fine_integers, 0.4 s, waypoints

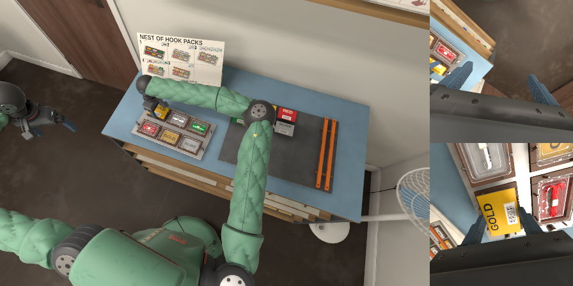R 729 224 41, 0 0 -100, -97 23 -1, 65. L 445 470 291, 0 0 -100, -34 94 0, 110. Base. Camera 214 -148 1000, 37 5 -93, 17 -99 2
72851,22412,4145,-19534,24585,-93,6527,44504,47029,29081,-5375,30939,-27,11000,0,0,0

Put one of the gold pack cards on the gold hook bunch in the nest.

72882,22424,4147,-19665,24520,19,8027,44485,47078,29060,-5351,30943,7,11000,2,2,-1
